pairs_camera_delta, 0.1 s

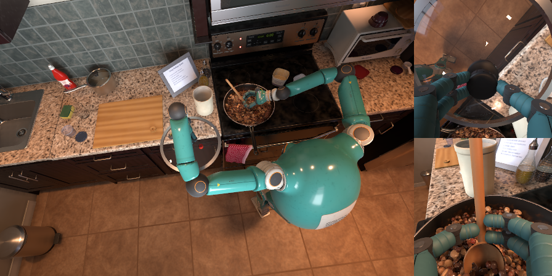R 219 -226 1220, -83 8 56, 19 -89 41, 4, tips 0 -13 130, 12 9 131, -12 9 130. L -94 -3 990, 9 43 90, -68 -63 37, 33, tips 0 26 145, 12 -24 146, -12 -24 146. Base. Camera 1124, -8 -43 -90

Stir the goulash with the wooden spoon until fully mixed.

R: position x=-57 y=+19 z=-9 rotation rx=+0.1 ry=-1.3 rz=-1.6 grip=-4 thumb thumb_x=+0 thumb_y=+17 thumb_z=-13 index index_x=+0 index_y=-15 index_z=-10 middle middle_x=+0 middle_y=-14 middle_z=-8 | L: position x=+1 y=-1 z=-2 grip=-15 thumb thumb_x=+0 thumb_y=-30 thumb_z=-12 index index_x=+0 index_y=+24 index_z=-9 middle middle_x=+0 middle_y=+24 middle_z=-10 | base forward=+0 left=+0 turn_left=+0.0
